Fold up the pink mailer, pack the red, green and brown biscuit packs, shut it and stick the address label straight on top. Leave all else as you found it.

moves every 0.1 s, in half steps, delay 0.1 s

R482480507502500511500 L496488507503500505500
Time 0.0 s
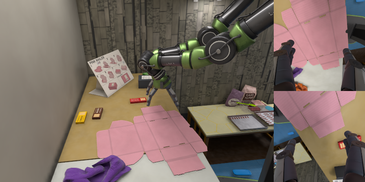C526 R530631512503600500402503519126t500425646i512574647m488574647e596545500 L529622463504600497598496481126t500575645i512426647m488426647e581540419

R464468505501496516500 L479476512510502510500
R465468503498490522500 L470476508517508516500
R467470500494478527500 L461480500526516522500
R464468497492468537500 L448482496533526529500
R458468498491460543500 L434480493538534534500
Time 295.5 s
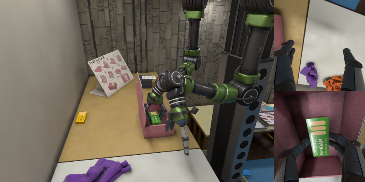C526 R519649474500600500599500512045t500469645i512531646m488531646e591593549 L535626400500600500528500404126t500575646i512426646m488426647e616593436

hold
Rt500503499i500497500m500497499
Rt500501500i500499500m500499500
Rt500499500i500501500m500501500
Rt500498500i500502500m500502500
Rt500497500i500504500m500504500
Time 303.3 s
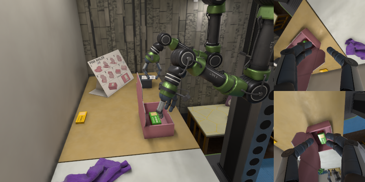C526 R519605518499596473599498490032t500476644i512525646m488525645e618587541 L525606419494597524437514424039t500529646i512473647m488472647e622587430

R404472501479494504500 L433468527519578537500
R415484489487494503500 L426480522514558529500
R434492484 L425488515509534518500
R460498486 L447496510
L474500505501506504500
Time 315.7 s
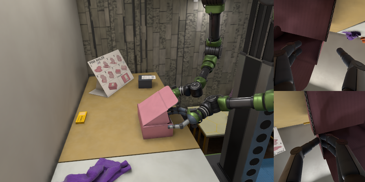C526 R527637503408520466533489406000t500494644i512507646m488509646e632582567 L538635447403520512490512401094t500557645i512445647m488445647e652580405

Rt500520489i500476486m500479488 L545458411512498470500
L510456418501502455500
L484454438490506451500
L466456458483512454500
L452462476479516455500
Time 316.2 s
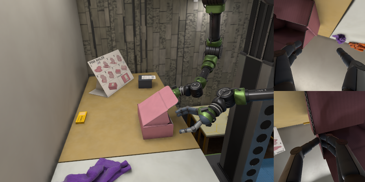C526 R527636502408520466533489406000t500494644i512507646m488509646e632582567 L545627430409540513495520402094t500557645i512445647m488445647e676571411

L446468483476516456500
L447474487476518456500
L448476494478522457500
L449476498478524457500
L447478499478524457500
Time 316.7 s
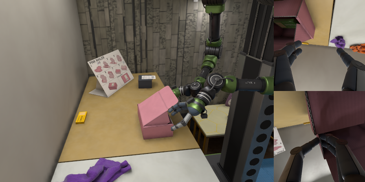C526 R527637503408520466533489406000t500494644i512507646m488509646e632582567 L536621426425565514489508401094t500557645i512445647m488445647e668577426

L448480504478526459500
R504502499 L451486512480530459500
L453492521481532461500
L454494525483532462500
L457496530485534464500
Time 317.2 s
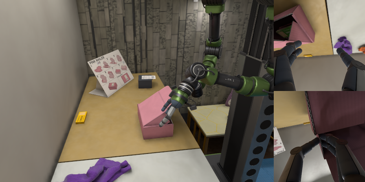C526 R527637503408520466533489406000t500494644i512507646m488509646e632582567 L524617427452587514470499405094t500557645i512445647m488445647e646585429

L462500535487536465500
L466504538489538465500
L467506540489538463500
L467506540493538464500
L467506542495538464500
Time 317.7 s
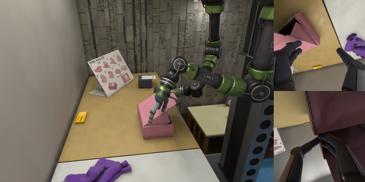C526 R527636503408520466533489406000t500494644i512507646m488509646e632582567 L517617434479597514447501415094t500557645i512445647m488445647e625587431

L467506540497538465500
L467508542499538465500
L469508543501538465500
L469508543503536466500
Rt500519490i500476485m500478488 L467508542505536464500
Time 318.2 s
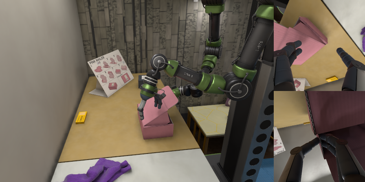C526 R527636503408520466533489406000t500494644i512507646m488509646e632582567 L510619442508599513428515432094t500557645i512445647m488445647e605585434

L467508542507536465500
L469510543510536463500
L473510543511536464500
L477512544513534464500
L477514544513534464500
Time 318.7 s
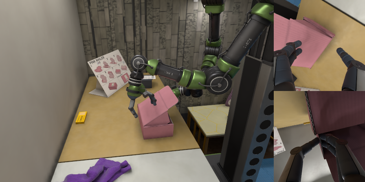C526 R527636503408520466533489406000t500494644i512507646m488509646e632582567 L504621451536592512420537453094t500557645i512445647m488445647e586578438

L484528560517536467500
L493546586520538469500
L505558597523534478500
L512556592518526489500
L515542566513516498500
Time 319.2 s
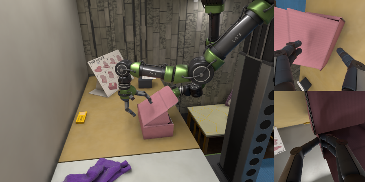C526 R527636503408520466533489406000t500494644i512507646m488509646e632582568 L501627465560580509423560479094t500557645i512445647m488445647e570568444

L513522537
hold
hold
hold
hold
